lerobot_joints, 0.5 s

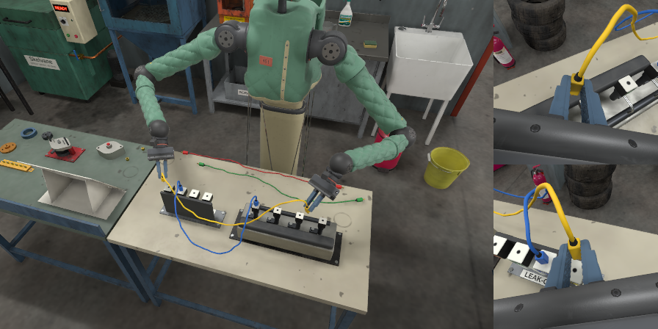R joints 14 64 -27 122 -137 42 19, 725 -357 1099, 74 33 -59, 46 -89 8, 15. L joints 13 49 -19 123 -133 55 0, 731 284 1116, 70 -41 -59, -58 -80 -13, 15. Torso joints 900. Base. Camera 1519 291 2147, -66 -22 -72, -29 96 -2
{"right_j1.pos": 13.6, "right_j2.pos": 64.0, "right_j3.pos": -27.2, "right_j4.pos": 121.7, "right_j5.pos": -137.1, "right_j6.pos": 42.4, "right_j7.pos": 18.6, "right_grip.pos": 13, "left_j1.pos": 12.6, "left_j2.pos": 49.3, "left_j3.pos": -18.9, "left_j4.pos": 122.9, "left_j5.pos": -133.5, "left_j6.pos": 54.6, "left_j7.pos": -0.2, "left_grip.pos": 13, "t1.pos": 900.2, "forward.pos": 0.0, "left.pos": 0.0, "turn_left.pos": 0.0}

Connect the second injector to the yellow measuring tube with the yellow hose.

{"right_j1.pos": 2.3, "right_j2.pos": 59.1, "right_j3.pos": -19.5, "right_j4.pos": 121.3, "right_j5.pos": -148.8, "right_j6.pos": 32.9, "right_j7.pos": 27.1, "right_grip.pos": 0, "left_j1.pos": 4.0, "left_j2.pos": 41.9, "left_j3.pos": -14.4, "left_j4.pos": 124.2, "left_j5.pos": -143.4, "left_j6.pos": 47.3, "left_j7.pos": 8.2, "left_grip.pos": 0, "t1.pos": 900.7, "forward.pos": 0.1, "left.pos": -0.2, "turn_left.pos": 0.0}
